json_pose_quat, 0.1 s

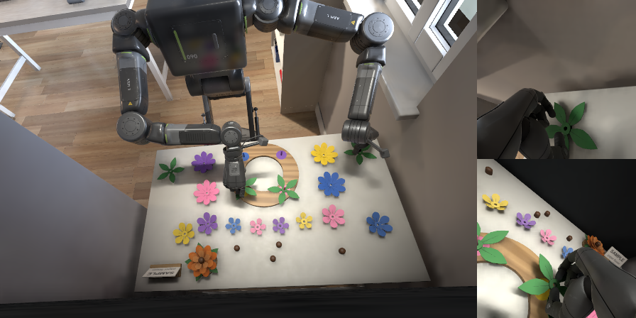R 447 83 54, 0 0 -100, 100 -6 0, 6, tips 18 31 106, 19 61 108, 6 43 70, -10 41 62, -22 40 56. L 318 554 29, 0 -1 -100, 57 -82 1, 15, tips 17 -26 106, 17 -68 108, 6 -43 74, -10 -40 66, -22 -39 59. Base. Camera 786 154 868, -49 -8 -87, 4 99 -12
{"right": {"position": [0.447, 0.083, 0.054], "rotation": [0.001, 0.727, 0.687, -0.001], "gripper": 0.006, "thumb": [0.018, 0.031, 0.106], "index": [0.019, 0.061, 0.108], "middle": [0.006, 0.043, 0.070], "ring": [-0.010, 0.041, 0.062], "little": [-0.022, 0.040, 0.056]}, "left": {"position": [0.318, 0.554, 0.029], "rotation": [0.003, 0.954, 0.301, -0.002], "gripper": 0.015, "thumb": [0.017, -0.026, 0.106], "index": [0.017, -0.068, 0.108], "middle": [0.006, -0.043, 0.074], "ring": [-0.010, -0.040, 0.066], "little": [-0.022, -0.039, 0.059]}, "base": [0.000, 0.000, 0.000]}

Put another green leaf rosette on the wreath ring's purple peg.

{"right": {"position": [0.448, 0.083, 0.052], "rotation": [-0.006, 0.719, 0.695, 0.018], "gripper": 0.004, "thumb": [0.018, 0.032, 0.106], "index": [0.019, 0.058, 0.107], "little": [-0.021, 0.040, 0.056]}, "left": {"position": [0.318, 0.553, 0.021], "rotation": [0.002, 0.953, 0.303, -0.001], "thumb": [0.017, -0.025, 0.106], "ring": [-0.010, -0.041, 0.065]}}
